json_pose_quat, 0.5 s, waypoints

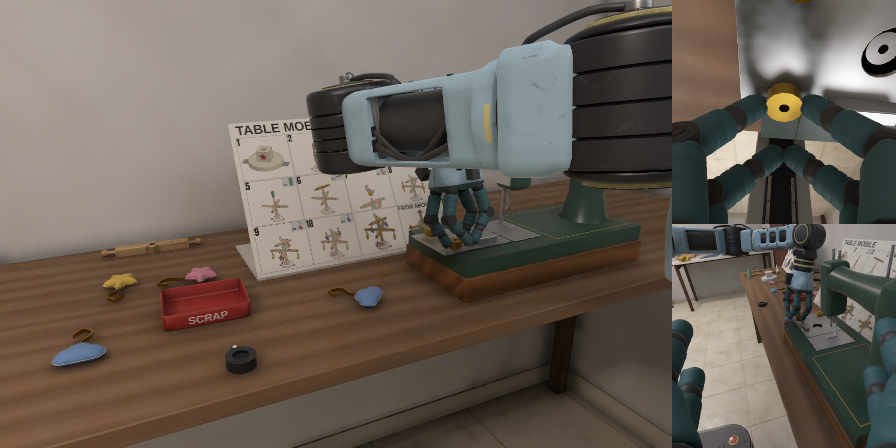R 369 -337 265, 19 98 -7, 98 -20 -9, 112, tips 19 -66 131, 19 66 131, -19 66 131, -19 -66 131. L 472 85 97, -25 -4 -97, 17 -99 0, 20, tips 19 18 131, 19 -18 131, -19 -7 128, -19 7 128. Camera -162 516 370, 90 -31 -31, -33 -94 -2
{"right": {"position": [0.369, -0.337, 0.265], "rotation": [0.456, -0.584, -0.440, -0.507], "gripper": 0.112, "thumb": [0.019, -0.066, 0.131], "index": [0.019, 0.066, 0.131], "middle": [-0.019, 0.066, 0.131], "ring": [-0.019, -0.066, 0.131]}, "left": {"position": [0.472, 0.085, 0.097], "rotation": [0.010, 0.988, 0.086, -0.130], "gripper": 0.020, "thumb": [0.019, 0.018, 0.131], "index": [0.019, -0.018, 0.131], "middle": [-0.019, -0.007, 0.128], "ring": [-0.019, 0.007, 0.128]}}

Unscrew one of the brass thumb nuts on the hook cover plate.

{"left": {"position": [0.474, 0.096, 0.102], "rotation": [-0.036, 0.955, -0.267, -0.126], "gripper": 0.029, "thumb": [0.019, 0.023, 0.131], "index": [0.019, -0.023, 0.131], "middle": [-0.019, -0.021, 0.131], "ring": [-0.019, 0.021, 0.131]}}
